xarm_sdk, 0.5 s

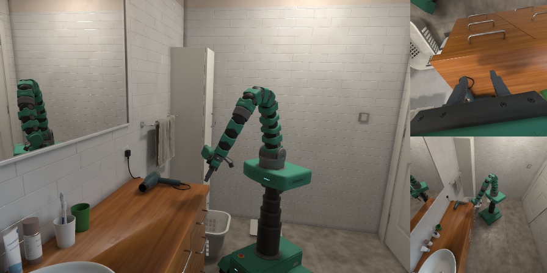R 549 5 283, 34 -26 -90, 63 77 1, 50. Camera 1345 1153 799, -55 -81 -20, -83 55 3
arm.set_servo_cartesian([549.2, 5.5, 283.1, 179.3, 25.4, 140.3])
arm.set_gripper_position(390)

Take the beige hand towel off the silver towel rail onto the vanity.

arm.set_servo_cartesian([533.8, -84.7, 365.6, 179.9, 23.3, 140.8])
